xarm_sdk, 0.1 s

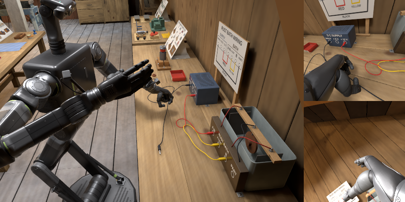R 402 -179 523, 25 96 9, 86 -26 43, 96, tips 15 -12 123, 21 106 124, 4 106 125, -13 107 122, -28 104 102. L 426 252 85, 33 -29 -90, -56 -83 6, 16, tips 17 -25 106, 17 -69 107, 6 -43 74, -10 -40 66, -21 -39 59. Base. Camera 649 -824 840, -23 80 -55, 97 26 -3
right.set_servo_cartesian([402.3, -178.7, 522.8, 77.9, -64.0, 176.4])
right.set_gripper_position(850)
right.move_thumb(15.0, -12.0, 123.1)
right.move_index(21.1, 105.7, 124.2)
right.move_middle(4.0, 106.3, 125.3)
right.move_ring(-12.5, 106.7, 121.6)
right.move_little(-28.1, 104.4, 102.2)
left.set_servo_cartesian([426.3, 251.7, 85.4, 176.4, -25.7, -32.7])
left.set_gripper_position(140)
left.move_thumb(17.1, -25.3, 106.2)
left.move_index(17.3, -68.8, 107.4)
left.move_middle(5.9, -43.3, 74.1)
left.move_ring(-9.9, -40.1, 65.7)
left.move_little(-21.5, -39.3, 59.4)
base.move(0.0, 0.0, 0.0)

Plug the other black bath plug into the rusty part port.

right.set_servo_cartesian([402.3, -178.8, 522.8, 78.0, -64.0, 176.3])
left.set_servo_cartesian([426.5, 193.9, 84.0, 177.0, -25.2, -41.5])
left.set_gripper_position(143)
left.move_thumb(17.8, -24.8, 106.3)
left.move_index(17.3, -68.8, 107.3)
left.move_middle(5.7, -43.8, 74.0)
left.move_ring(-9.9, -40.1, 65.8)
left.move_little(-21.2, -39.5, 59.5)
base.move(0.1, 0.0, 0.0)
